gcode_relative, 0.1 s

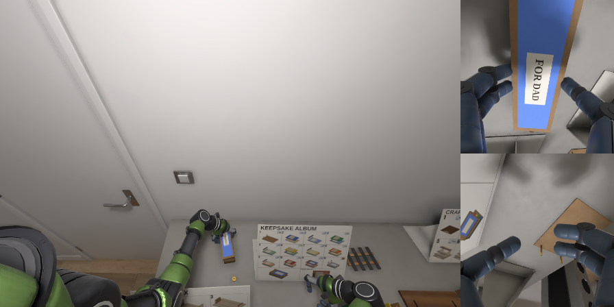R 326 -291 108, -13 22 -97, -68 -73 -7, 36, tips 0 -27 130, 12 26 130, -12 26 131. L 507 125 61, 1 -19 -98, 36 -91 18, 58, tips 0 38 145, 12 -37 146, -12 -37 147. Base. Camera 115 16 1043, 72 15 -67, 20 -98 0

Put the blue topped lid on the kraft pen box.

T1 G91 G1 X0.0 Y0.0 Z0.0 A0.0 B0.0 C0.0 S36.0
T2 G91 G1 X-0.6 Y-1.6 Z-1.8 A-0.3 B0.0 C0.0 S42.9
T2 M100 (index) 0.0 -0.9 0.8
